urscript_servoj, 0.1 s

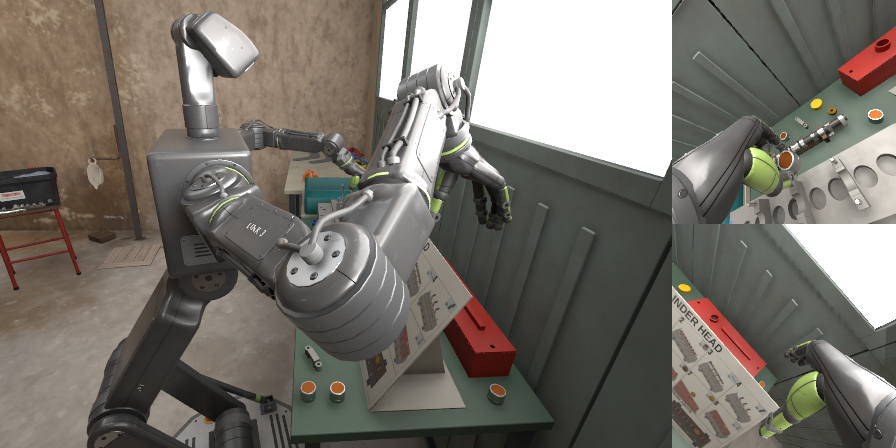R joints 109 77 -74 120 86 -91 42, 411 -326 1188, -1 -1 -100, 100 1 -1, 96, tips 15 -12 123, 21 106 124, 4 106 125, -13 107 122, -28 104 102. L joints 87 68 -89 108 68 -54 33, 523 294 1004, 4 -1 -100, -97 23 -4, 14, tips 15 -26 124, 15 -66 125, 6 -45 63, -10 -43 56, -22 -42 51. Torso joints 449. Base. Camera 39 -737 1403, 32 86 -40, 94 -34 3
servoj([1.9092, 1.3363, -1.2875, 2.0872, 1.5059, -1.5970, 0.7277]) # right
rq_move(0) # right
set_thumb([0.015, -0.012, 0.123]) # right
set_index([0.021, 0.106, 0.124]) # right
set_middle([0.004, 0.106, 0.125]) # right
set_ring([-0.013, 0.107, 0.122]) # right
set_little([-0.028, 0.104, 0.102]) # right
servoj([1.5238, 1.1917, -1.5518, 1.8821, 1.1942, -0.9425, 0.5738]) # left
rq_move(217) # left
set_thumb([0.015, -0.026, 0.124]) # left
set_index([0.015, -0.066, 0.125]) # left
set_middle([0.006, -0.045, 0.063]) # left
set_ring([-0.010, -0.043, 0.056]) # left
set_little([-0.022, -0.042, 0.051]) # left
set_torso([0.449])
set_base([0.000, 0.000, 0.0000])

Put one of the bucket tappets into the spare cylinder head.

servoj([1.9084, 1.3350, -1.2884, 2.0855, 1.5046, -1.5961, 0.7272]) # right
servoj([1.4790, 1.2586, -1.5577, 2.0401, 1.1026, -0.9392, 0.6774]) # left
rq_move(255) # left
set_thumb([0.016, -0.043, 0.119]) # left
set_index([0.017, -0.050, 0.120]) # left
set_little([-0.021, -0.041, 0.051]) # left
set_base([0.000, 0.000, -0.0002])
